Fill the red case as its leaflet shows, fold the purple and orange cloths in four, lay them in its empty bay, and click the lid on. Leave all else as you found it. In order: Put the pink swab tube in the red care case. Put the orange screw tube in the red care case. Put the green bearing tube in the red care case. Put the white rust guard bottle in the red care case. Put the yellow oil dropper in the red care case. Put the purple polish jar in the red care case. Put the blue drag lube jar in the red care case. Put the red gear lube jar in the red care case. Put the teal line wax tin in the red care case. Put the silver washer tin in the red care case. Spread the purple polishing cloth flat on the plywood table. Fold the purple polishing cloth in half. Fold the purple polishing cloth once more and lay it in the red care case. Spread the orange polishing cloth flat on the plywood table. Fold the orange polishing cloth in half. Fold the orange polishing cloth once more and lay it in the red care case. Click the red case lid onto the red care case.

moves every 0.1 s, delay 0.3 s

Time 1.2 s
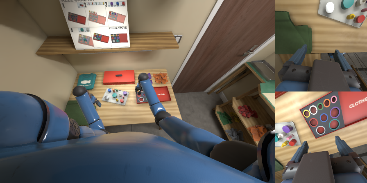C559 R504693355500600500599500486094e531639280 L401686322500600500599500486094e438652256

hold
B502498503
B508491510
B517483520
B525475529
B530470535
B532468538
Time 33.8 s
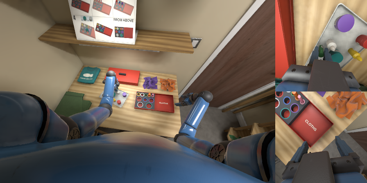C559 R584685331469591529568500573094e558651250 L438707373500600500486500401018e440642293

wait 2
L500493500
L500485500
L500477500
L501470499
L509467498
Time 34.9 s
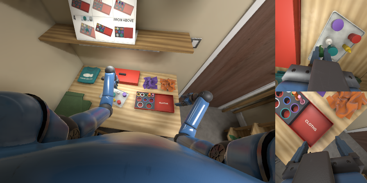C559 R584685331469591529568500573094e558651250 L443691372500600500486500401017e442642293

L546500491
L546501491
L545500491
L545500491
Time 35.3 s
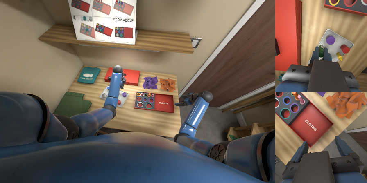C560 R584685331469591529568500573094e558651249 L461689369500600500486500401017e448643291

L545500491
L545500491
L545499491
L543499491
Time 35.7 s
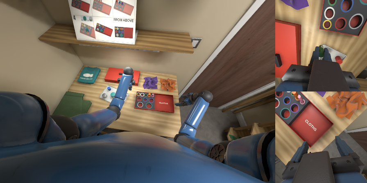C559 R584685331469591529568500573094e558651250 L481689364500600500486500401017e455642290

L541499492
L538500492
L535500493
L530503494
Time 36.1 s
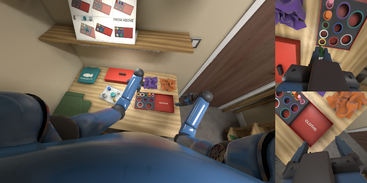C559 R584685331469591529568500573094e558651250 L500689361500600500486500401017e463640291

L524507495
L513514497
L505518499
L500518500
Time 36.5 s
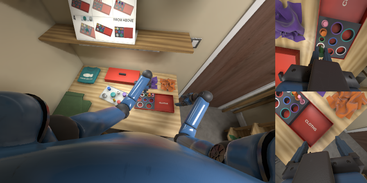C559 R584685331469591529568500573094e558651250 L513691358500600500486500401017e469637292

L499515500
L499511500
L500508500
hold
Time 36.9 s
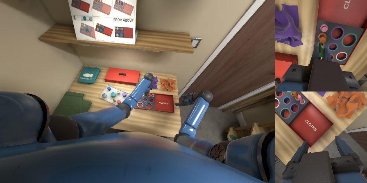C560 R584685331469591529568500573094e558651249 L515699357500600500486500401017e470637292

L500501500
hold
hold
hold
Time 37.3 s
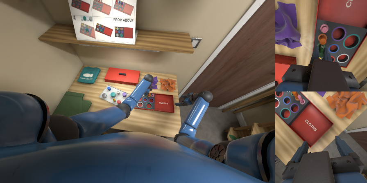C559 R584685331469591529568500573094e558651250 L515701358500600500486500401017e470637292

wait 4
L500500500
L501501500
L501502500
L500502500
L499503500
L500504500
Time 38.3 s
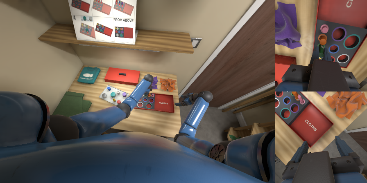C559 R584685331469591529568500573094e558651250 L515702358500600500486500401017e470637292

L500505500
L500505500
L500505500
L500505499
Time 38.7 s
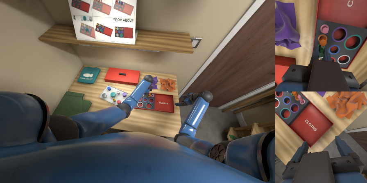C559 R584685331469591529568500573094e558651250 L515703358500600500486500401017e470637292

L500505500
L500504500
L500502500
hold
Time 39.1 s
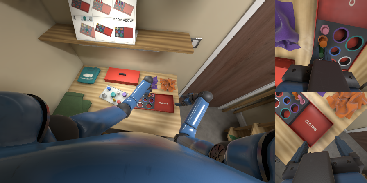C560 R584685331469591529568500573094e558651250 L515706358500600500486500401017e470637292

hold
hold
L500500500500500500510
L500500500500500500508
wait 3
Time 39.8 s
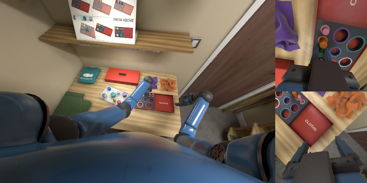C559 R584685331469591529568500573094e558651250 L515707358500600500486500401017e470637292

hold
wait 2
L499494499
L499486499
L499477500
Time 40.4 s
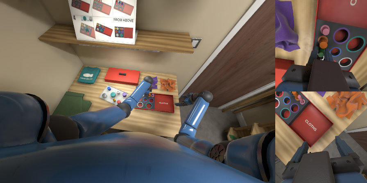C559 R584685331469591529568500573094e558651250 L515706358500600500486500401025e470637292

L495472501500500500503
L480479502
L464490503500500500505
L456497503
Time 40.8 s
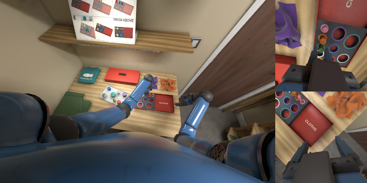C559 R584685331469591529568500573094e558651250 L514697358500600500486500401025e469638291

L454499504
L454500504
L455500504500500501504
L455500504
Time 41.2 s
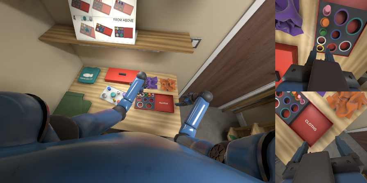C560 R584685331469591529568500573094e558651249 L497695359501600500486500401030e460642288

L455500505
L456500504
L459500504500500500504
L462500503
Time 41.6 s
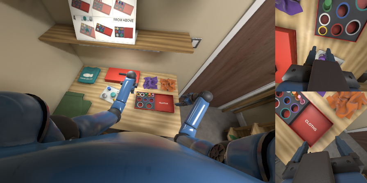C559 R584685331469591529568500573094e558651250 L476695362500600500486500401034e452645286

L465500503
L469500503
L473499503
L476499502
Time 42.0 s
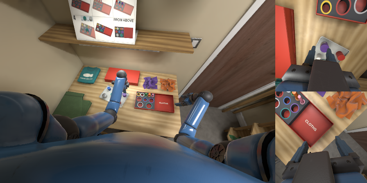C560 R584685331469591529568500573094e558651250 L460695363501600500486500401038e447646285

L478500502500500501503
L482501502
L486502501
L490504501
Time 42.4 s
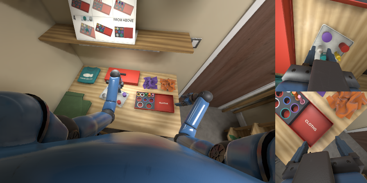C560 R584685331469591529568500573094e558651250 L449695364500600500486500401038e443646285

L494505500
L498503500
hold
L500500500
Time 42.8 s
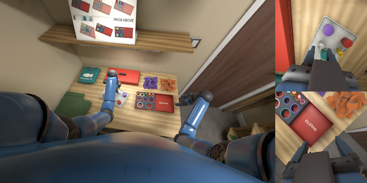C559 R584685331469591529568500573094e558651250 L444696365500600500486500401041e442645285

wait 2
L500503500
L500508500
L500512500
L500514500
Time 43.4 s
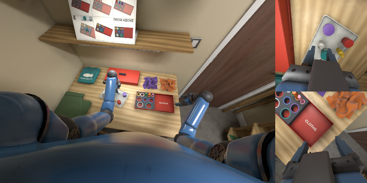C559 R584685331469591529568500573094e558651250 L444697365500600500486500401041e442646285

L500514500
L500513500
L500510500
L500508500
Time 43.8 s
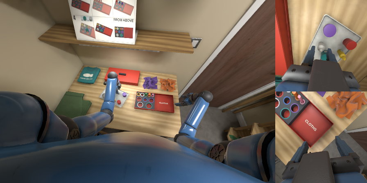C560 R584685331469591529568500573094e558651250 L444703365500600500486500401041e442646285

L500506500
L500505500
hold
hold
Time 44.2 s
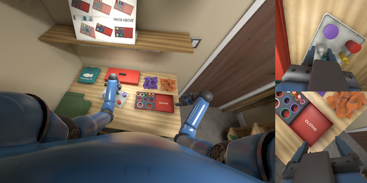C559 R584685331469591529568500573094e558651250 L444707365500600500486500401041e442646285

hold
L500500500500500500496
hold
hold
L500499500500500500496
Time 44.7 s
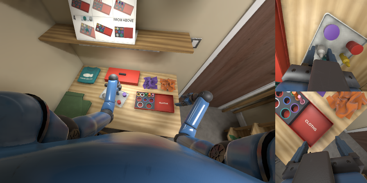C559 R584685331469591529568500573094e558651250 L444708365500600500486500401041e442646285

hold
L500500500500500500496
hold
L500500500500500500496
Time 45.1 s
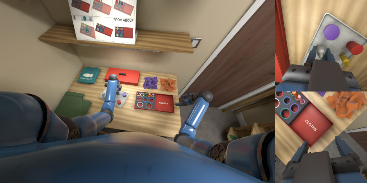C560 R584685331469591529568500573094e558651249 L444708365500600500486500401033e442646285

hold
L500499500500500500496
hold
L500500499500500500496
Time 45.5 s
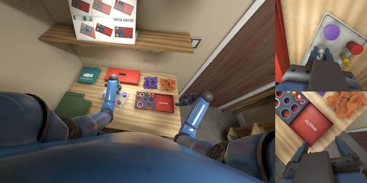C560 R584685331469591529568500573094e558651249 L444708365500600500486500401027e442645285

L500500499
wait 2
L500493500
L500485500
L500477500
L502472499
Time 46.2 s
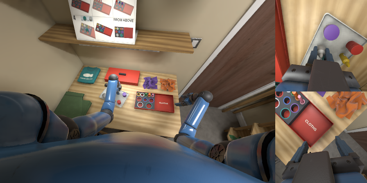C560 R584685331469591529568500573094e558651249 L444707365500600500486500401027e442646285

L514474498
L528481497
L538490497
L543496496
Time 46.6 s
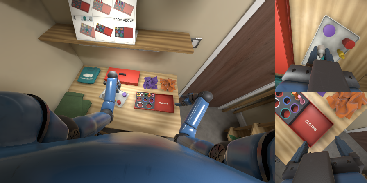C559 R584685331469591529568500573094e558651250 L446696365500600500486500401027e443646285

L545499496
L546500496
L545500496
L544500495
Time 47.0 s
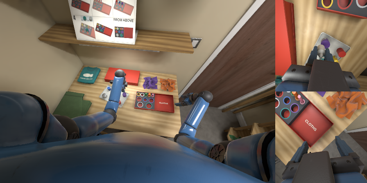C560 R584685331469591529568500573094e558651249 L464694363499600500486500401027e448645285

L543500495
L541500496
L537499497
L534499497
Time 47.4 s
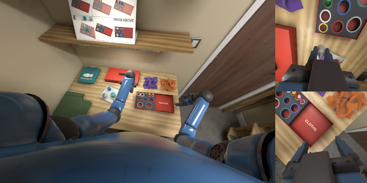C559 R584685331469591529568500573094e558651250 L484694361499600500486500401027e456644287

L530500496
L527501497
L520506498
L513512499
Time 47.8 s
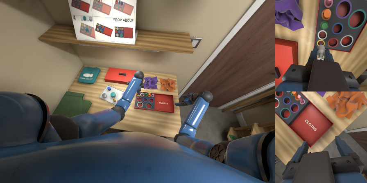C560 R584685331469591529568500573094e558651249 L499694359499600500486500401027e462641289

L506514499
L501514500
L499511500
L499508500
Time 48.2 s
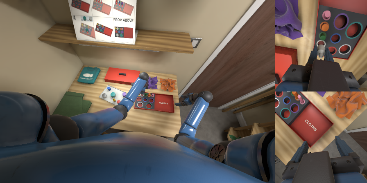C559 R584685331469591529568500573094e558651250 L505698359499600500486500401027e465640290

hold
hold
hold
hold
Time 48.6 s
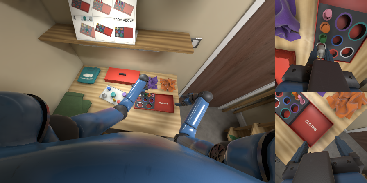C560 R584685331469591529568500573094e558651249 L505702359500600500486500401027e465640290

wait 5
L500501500
hold
L500501499
L500502499
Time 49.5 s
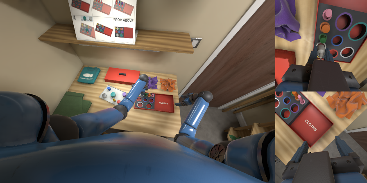C559 R584685331469591529568500573094e558651250 L505702359500600500486500401027e465640290

L500504500
L500504500
L500505500
L500506500
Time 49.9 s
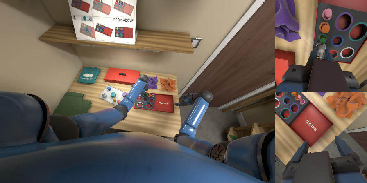C559 R584685331469591529568500573094e558651250 L505703359500600500486500401027e465640290

L500505500
L500505500
L500505500
L500503500
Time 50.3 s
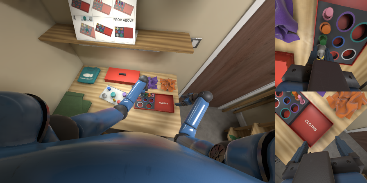C560 R584685331469591529568500573094e558651249 L505706359500600500486500401027e465640290

L500502499
hold
hold
hold
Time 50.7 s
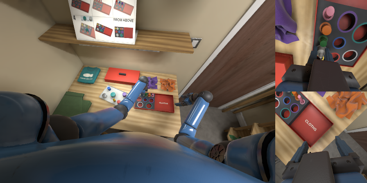C560 R584685331469591529568500573094e558651249 L505708359500600500486500401027e465639291

L500500500500500499510
L500500500500500499508
hold
hold
hold
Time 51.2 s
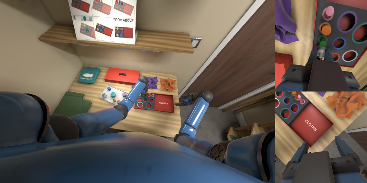C560 R584685331469591529568500573094e558651250 L505708359500600500486500401027e465640290

hold
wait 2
L500493500
L500485500
L500476500
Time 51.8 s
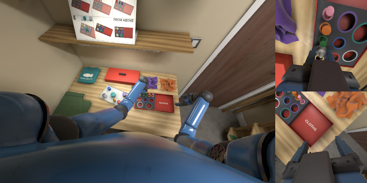C559 R584685331469591529568500573094e558651250 L505708359500600500486500401035e465640290

L497471499
L482476496
L467486492
L458495490
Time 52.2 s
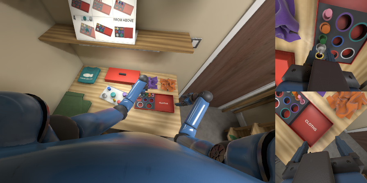C560 R584685331469591529568500573094e558651249 L505700359501600500486500401035e464640290

L455499490
L454500489500500501500
L455500489
L455500489
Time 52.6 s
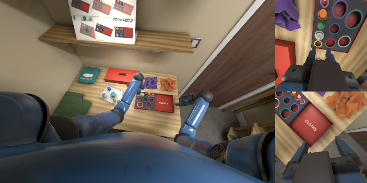C559 R584685331469591529568500573094e558651250 L491695355501600500486500401035e456645282

L456500490
L457500490
L459500490
L462500491
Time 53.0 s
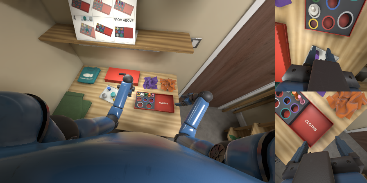C559 R584685331469591529568500573094e558651250 L471695351500600500486500401035e448649274

L465500492
L469501492
L473500493
L476500494
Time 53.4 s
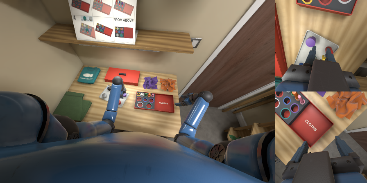C559 R584685331469591529568500573094e558651250 L453695347500600500486500401035e443651268

L478500495
L482501496
L486502497
L490504498
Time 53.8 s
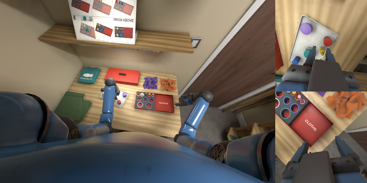C559 R584685331469591529568500573094e558651250 L442695344500600500485500401035e441651265

L494505498
L498504499
hold
hold
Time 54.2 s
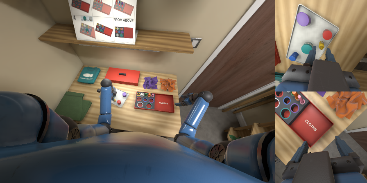C559 R584685331469591529568500573094e558651250 L436696343500600500486500401035e440652264

L500499500
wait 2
L500504500
L500508500
L500512500
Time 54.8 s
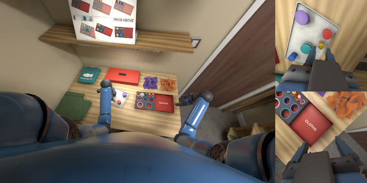C559 R584685331469591529568500573094e558651250 L436697343500600500486500401035e440652264

L500514500
L500514500
L500512499
L500510500
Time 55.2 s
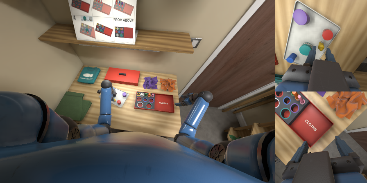C559 R584685331469591529568500573094e558651250 L436701343500600500486500401035e440652264

L500509500
L500507500
L500505500
hold
